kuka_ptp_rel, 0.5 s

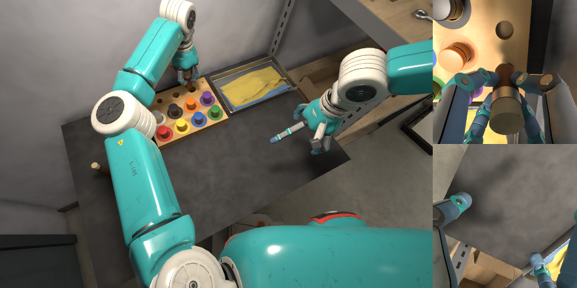R joints 137 26 -115 101 138 -54 55, 370 1 171, 1 0 -100, 95 30 1, 92, tips 0 -53 123, 96 0 108, 0 52 123, -96 0 109. L joints 74 46 -51 57 -104 98 94, 603 336 103, 1 -1 -100, 32 95 -1, 22, tips 0 18 124, 18 0 123, 0 -17 124, -19 0 123. Torso joints 398. Base. Camera 122 248 642, 41 -3 -91, 2 -100 4

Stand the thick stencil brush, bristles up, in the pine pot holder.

R: GRIP(92.4)
L: PTP_REL {A1 0.34, A2 -2.10, A3 -0.95, A4 -2.79, A5 -0.94, A6 -1.22, A7 -0.29}
L: GRIP(7.4)
L: SET_middle({middle_x 0.0, middle_y 0.0, middle_z 0.1})
